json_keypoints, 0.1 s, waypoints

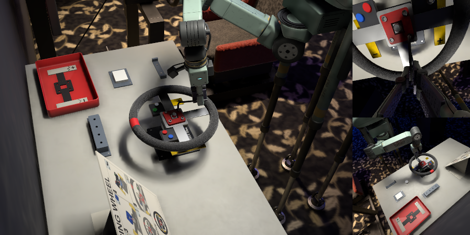R 630 149 1006, -15 4 -99, -22 -97 0, 5. Base. Camera 1033 967 1844, -26 -65 -71, -94 33 4
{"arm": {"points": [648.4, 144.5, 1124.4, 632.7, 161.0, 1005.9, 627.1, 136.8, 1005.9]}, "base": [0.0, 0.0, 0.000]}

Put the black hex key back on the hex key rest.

{"arm": {"points": [648.8, 147.2, 1124.4, 632.9, 163.7, 1006.2, 627.9, 144.3, 1005.9]}, "base": [0.2, 0.2, 0.001]}
